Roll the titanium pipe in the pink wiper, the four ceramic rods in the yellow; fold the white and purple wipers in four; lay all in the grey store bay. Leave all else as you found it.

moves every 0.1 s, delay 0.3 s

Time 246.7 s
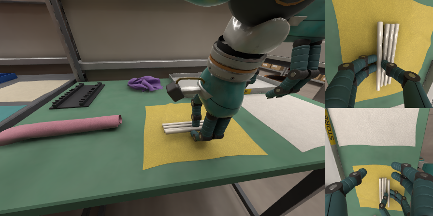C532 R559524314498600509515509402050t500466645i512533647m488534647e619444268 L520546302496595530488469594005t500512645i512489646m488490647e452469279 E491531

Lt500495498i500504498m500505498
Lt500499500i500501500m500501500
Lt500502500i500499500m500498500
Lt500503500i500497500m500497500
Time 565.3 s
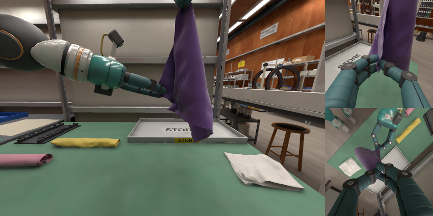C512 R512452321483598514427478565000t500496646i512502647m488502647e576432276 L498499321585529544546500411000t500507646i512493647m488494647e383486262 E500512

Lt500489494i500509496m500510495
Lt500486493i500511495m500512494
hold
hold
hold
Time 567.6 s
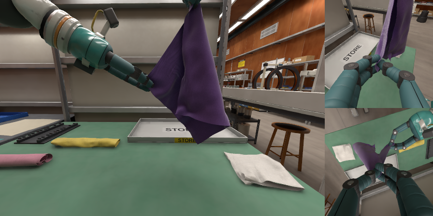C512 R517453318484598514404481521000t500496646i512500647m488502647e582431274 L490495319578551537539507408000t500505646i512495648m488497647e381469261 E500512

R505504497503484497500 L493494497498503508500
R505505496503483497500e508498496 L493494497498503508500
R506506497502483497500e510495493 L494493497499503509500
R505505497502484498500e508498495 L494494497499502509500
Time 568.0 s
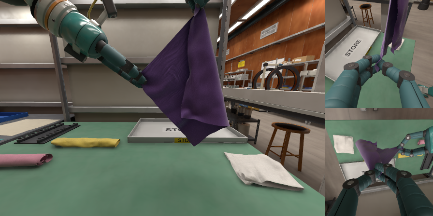C512 R519454317484598514401484497000t500496646i512500647m488503648e584434274 L487492317572561533534511407000t500504646i512495648m488497647e381464261 E500512

R505506497503484498500 L494495497499502508500
R505507497503484498500 L495494497499503508500
R506508498502484497500 L495495497498503509500
R506507497502484497500 L496494497499503509500
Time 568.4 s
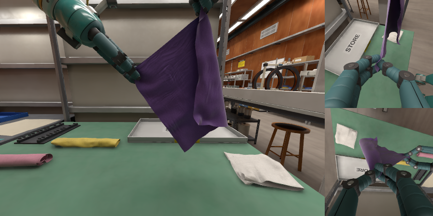C512 R522457315484598514405489472000t500496646i512500646m488503648e588433272 L483490316565570529529513405000t500504646i512495648m488497647e383460262 E500512

R506508497503484497500 L496495497499503508500m500510496
R505509497503483498500 L496495497499502508500
R505509497502483498500 L496495497499502509500
R506510497502484497500 L496495497498503509500
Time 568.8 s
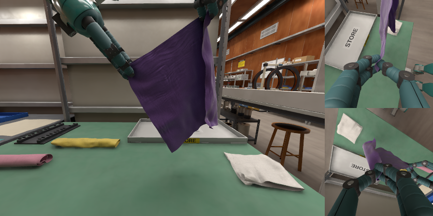C512 R524460314485598514414494449000t500496646i512499646m488503648e591436272 L481488315556578526523515404000t500504646i512495648m488497647e385456264 E500512

R506510497503484497500 L497495497498503508500
R505511497503484498500e509505498 L498495497499503508500
R505511497502484498500e509505497 L498496497499503509500e510488505
R506512497502483497500 L498496496499502509500
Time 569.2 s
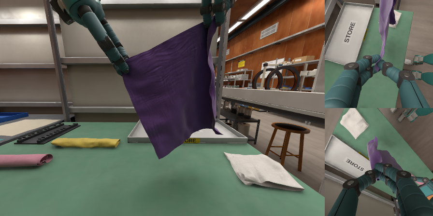C512 R527464313485598514430499429000t500496646i512499646m488503648e594439272 L479486313547586522518515403000t500504646i512495648m488498647e389452266 E500512

R506512497503483497500 L499495497499502509500
R505513497503484497500 L499497497498503509500
R505513497502484498500 L500497497499503508500
R506514497502484498500 L500496497499503508500
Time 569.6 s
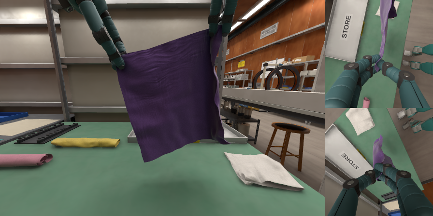C512 R529469311485598514450505414000t500496646i512499646m488503648e598442271 L478484312536591519512516402000t500504646i512495648m488498647e393447268 E500512

R506515497502484497500 L501497497499503509500
R505513497502485497500 L501497497499502508500
R504512498502486498500 L501498497499502507500
R503510498502489499500 L501498498499501506500
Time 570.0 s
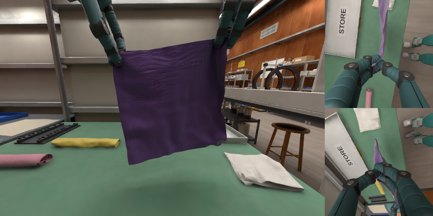C512 R531475310486598514472509404000t500496646i512499646m488503648e602446270 L477482311525595516506515401000t500504646i512495648m488498647e398444270 E500512

R503508499501492499500 L501499499499501504500
hold
R500502500
L500500499
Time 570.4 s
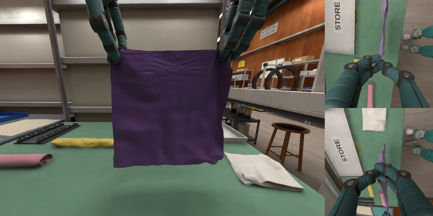C512 R533481309486598514494513401000t500496646i512499646m488503648e605450270 L477481310515598514502514401000t500504646i512495648m488498647e404441273 E500512

hold
hold
hold
hold
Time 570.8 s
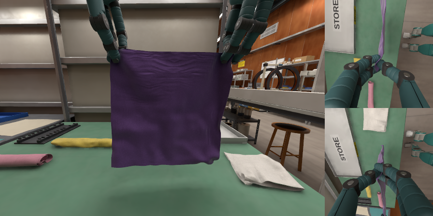C512 R534481309486598514496513401000t500496646i512499646m488503648e605450270 L477481309514598513501513401000t500504646i512495648m488498647e404441273 E500512

hold
E500501
E500514
E500536
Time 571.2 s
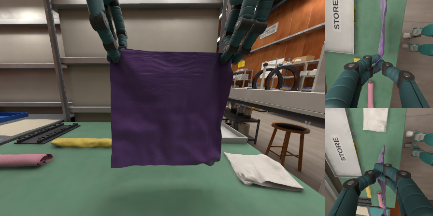C512 R534481309486598514496513401000t500496646i512499646m488503648e605450270 L477481309514598513501513401000t500504646i512495648m488498647e404441273 E500512

E500555
E500555
E500537
hold
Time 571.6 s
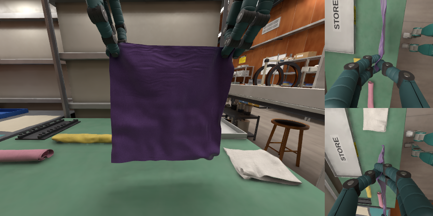C513 R534481309486598514496513401000t500496646i512499646m488503648e605450270 L477481309514598513501513401000t500504646i512495648m488498647e404440273 E500515

hold
hold
hold
hold
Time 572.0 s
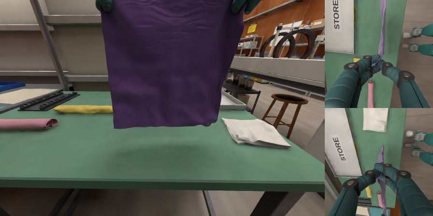C525 R532479310486598513497513401000t500496646i512499646m488503648e604448271 L476479309514598514502513401000t500504646i512495648m488498647e403439272 E500526

hold
R500505501501500500500 L500506501501500500500
R500512502 L500512503
R500518506502500500500 L500518506502500500500
R500519511503500500500 L500520510503500500500
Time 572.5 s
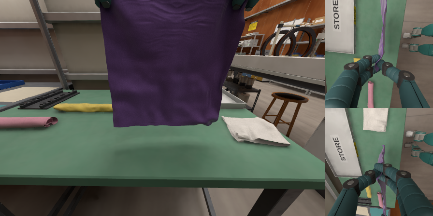C525 R532479310486598513497513401000t500496646i512499646m488503648e604448271 L476479309514598514502513401000t500504646i512495648m488498647e403438272 E500526

R500518515503500500500e500506502 L500520514503499500500
R500517518503500500500 L500518517
R500516519503500500500 L500517518502500501500
R500517518502500500500 L500517518503500501500
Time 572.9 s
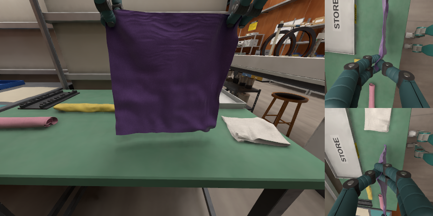C525 R532485312486598516497516401000t500496645i512499646m488503648e605451271 L476486312514598516502516401000t500504646i512495648m488498647e402442273 E500526

R501517518503501499500 L500517518504499500500
R501517518503501499500 L500517518503499500500
R500516518503500499500 L500516519503500501500
R500516518503500499500 L500516519503500501500
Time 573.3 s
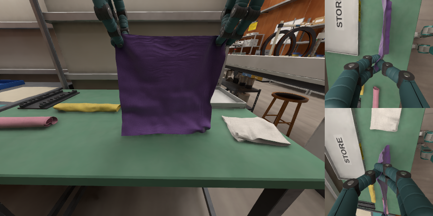C525 R532492320486597520497520402000t500496645i512499646m488503648e604454273 L476493320513597520503520402000t500504646i512495648m488498647e403446275 E500526

R500517518503500500500 L500517518503500500500
R500517518503500500500 L500517518503500500500
R500517518503501500500 L500517518503499501500
R500517517503501499500 L500518518503499501500
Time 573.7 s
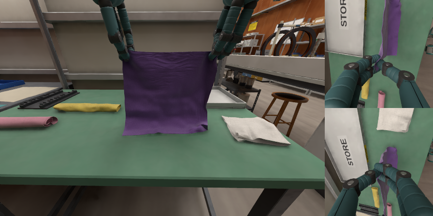C525 R533500329488596524497524403000t500496645i512499646m488504648e602458275 L476500328512596524503524403000t500504646i512495648m488498647e406450278 E500526

R500518517503500499500 L500518517503500500500e506506503
R500517517 L500518517503500500500e507506503
R500517517502500500500 L500517518e507509504
R500519517503500500500 L500520517502500501500
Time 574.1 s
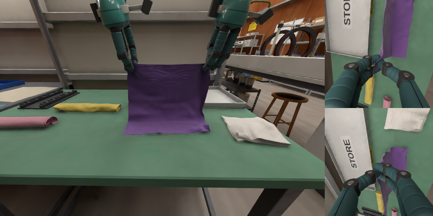C525 R532507337488595528496528404000t500496645i512499646m488504648e600462277 L476508336511595528504528404000t500504646i512495648m488498647e408454280 E500526

R500519517503500499500 L500519517503500501500
R500516516503501499500 L500516516503499500500
R500514512 L500514512502499500500
R500510508501500500500 L500510508
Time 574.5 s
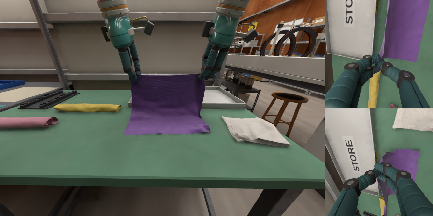C525 R532516344489594531496531405000t500496645i512499646m488504648e597467279 L476516344510595531503531405000t500504646i512495648m488498647e411458282 E500526

R500504504 L501504504
R500501501501500500500
R500500500
L499500500
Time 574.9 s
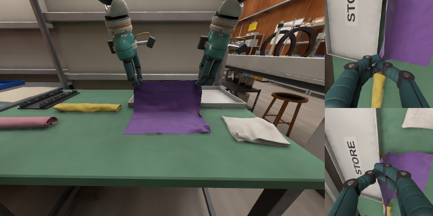C525 R533521350490594534496533406000t500496645i512499646m488504648e594470280 L476522349510594534504533406000t500504646i512495648m488498647e414462283 E500526

hold
hold
hold
hold
